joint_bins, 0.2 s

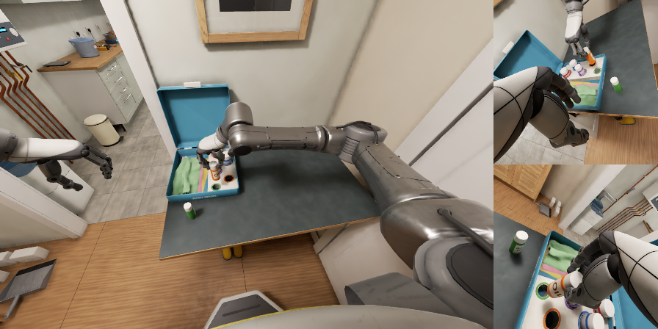R joints 66 41 -64 118 61 -62 17, 584 24 180, 10 -3 -99, 33 94 0, 24, tips 15 28 134, 26 67 136, 6 70 135, -11 46 60. L joints 67 104 -63 133 113 -46 -15, 490 337 284, 0 0 -100, -55 83 0, 48, tips 13 -19 134, 25 -83 135, 7 -83 135, -11 -83 131. Torso joints 782. Base. Head -12 46. Camera 135 -14 632, 68 -14 -72, -20 -98 0

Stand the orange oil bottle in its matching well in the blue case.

130 138 129 120 151 139 96 23 128 128 128 128 128 128 128 128 128 128 128 128 128 128 128 128 128 128 128 118 128 128 128 128 128 128 128 128 128 128 128 128 128 128 128 128 128 128
